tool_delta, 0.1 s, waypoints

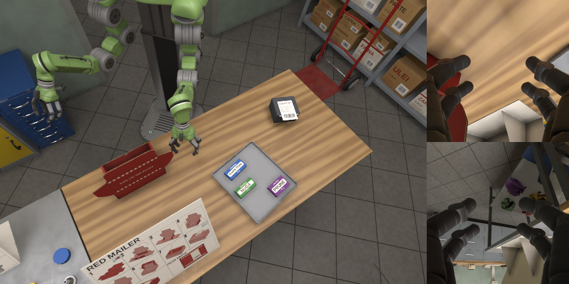R -709 1028 661, -28 85 -45, 86 0 -52, 49, tips 19 -33 147, 18 33 146, -18 33 147, -18 -33 146. L -77 1048 515, 5 97 -23, 98 -9 -16, 65, tips 19 40 146, 18 -40 146, -18 -40 146, -18 40 147. Base. Camera 2009, 4 88 47, 100 -4 0

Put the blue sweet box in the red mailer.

R500500500500501500500t500500500i500500500m500500500r500500500 L498577512503505525501t500500500i500500500m500500500r500500500 B500500500
